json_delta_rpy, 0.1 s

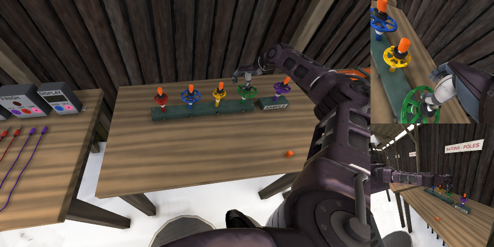R 570 -447 133, -1 0 -100, 97 25 -1, 39, tips 17 16 104, 20 68 105, 5 68 105, -8 34 55, -18 33 50. Base. Camera 122 -27 560, 58 -20 -79, -33 -95 0

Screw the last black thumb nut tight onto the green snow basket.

{"arm": {"position": {"x": 2.2, "y": -0.8, "z": -0.1}, "grip": 0.48, "thumb": {"thumb_x": -0.7, "thumb_y": -0.9, "thumb_z": 0.6}}}
